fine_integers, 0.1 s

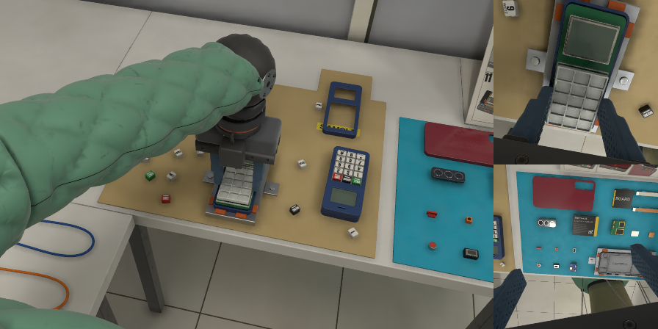R 593 81 1110, 0 0 -100, 0 -100 0, 110. L 578 510 847, 0 0 -100, -30 -95 0, 48. Base. Camera 98 547 1458, 64 -7 -77, -8 -100 2
59268,8137,110994,31391,-3,-24,11000,57764,51021,84694,-31027,4741,9,4813,0,0,0

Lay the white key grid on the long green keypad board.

59275,8141,110987,31402,-1,-12,11000,57828,51006,84391,-30973,4734,20,4533,5,-2,-1
